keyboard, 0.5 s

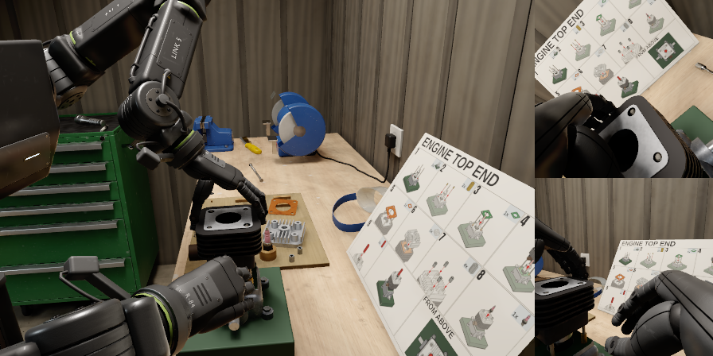R -73 288 399, -4 63 78, 87 -36 34, 11, tips 13 27 105, 18 51 105, 3 51 105, -10 52 102, -23 53 92. L -74 276 542, -1 100 0, -100 -1 -9, 81, tips 13 9 103, 18 -96 99, 4 -96 102, -11 -96 99, -24 -90 84. Base. Camera 462, -1 35 94, 100 4 0

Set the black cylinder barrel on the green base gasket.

L> f13 x3
